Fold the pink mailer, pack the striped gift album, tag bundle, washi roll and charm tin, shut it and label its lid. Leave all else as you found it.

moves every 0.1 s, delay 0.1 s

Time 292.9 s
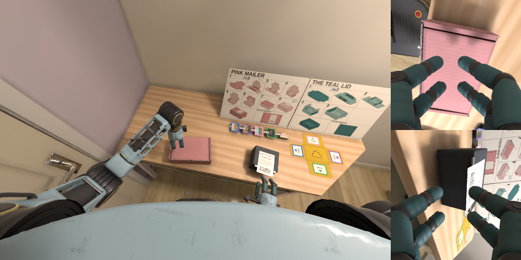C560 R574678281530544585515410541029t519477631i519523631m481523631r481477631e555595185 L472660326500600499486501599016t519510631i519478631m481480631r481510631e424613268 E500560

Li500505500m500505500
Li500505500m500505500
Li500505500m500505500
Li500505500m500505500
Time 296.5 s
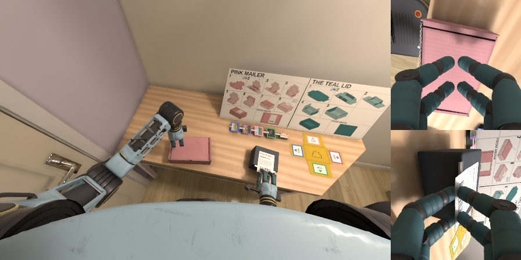C560 R577678291531542585514409540000t519496631i519508631m481508630r481495630e593597206 L472660326500600499486501599003t519510631i519491631m481491631r481510631e423613267 E500560

R498490494 L496501503
R497483490 L497501503
R495475489 L497501503
R495461492 L497502503
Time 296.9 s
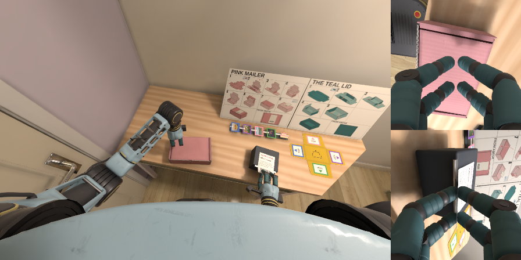C560 R577674289531543585514410540000t519497630i519508631m481507630r481495630e597594209 L471661327500600499486501599003t519510631i519491631m481491631r481510631e424613268 E500560

R493450497e523471501 L497502504
R481453504500498500500e517481504 L497502504
R466464510500497500500e504498503 L497502504
R450480516500495500500 L497502504
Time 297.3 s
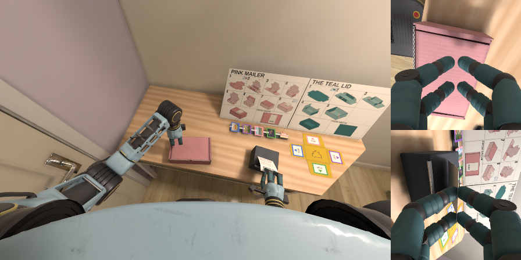C560 R573661288530543585514410541000t519497630i519508631m481507630r481495630e603587208 L471662329500600499486501599003t519510631i519491631m481491631r481510631e424613269 E500560

R440490519500494500500 L496502503
R434497521500493500500e461538495 L496502503
R431500522500492500500e457540497 L496502503
R430501523499492501500e455539502 L497502504
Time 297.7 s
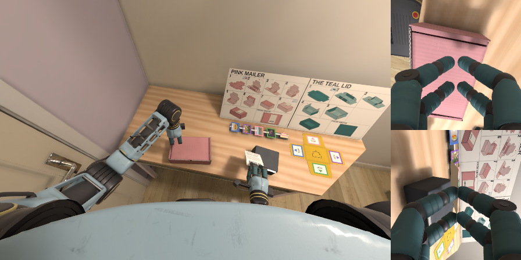C560 R556658294525544586511410542000t519497630i519508631m481507630r481495630e597594207 L470662330500600499486501599003t519510631i519491631m481491631r481510631e424612269 E500560

R429502523499492501500t500507497i500486494m500488494r500507497 L497501504
R429501523499492501500 L497501504
R429502523499491501500 L497501503
R430501523499491501500 L498501502
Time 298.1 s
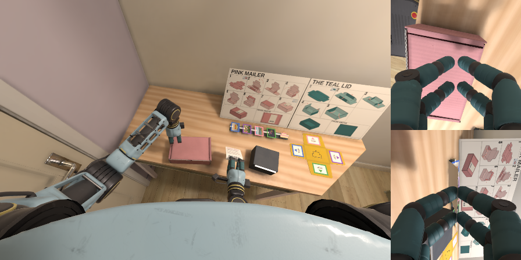C560 R535659301519545587509411544000t519497630i519508631m481507630r481495630e582606208 L469663331500600499486501599003t519510631i519491631m481491631r481510631e424612270 E500560

R430501522499491501500
R430502522499491501500
R430502522499492500500 L500500499
R430502522499492500500
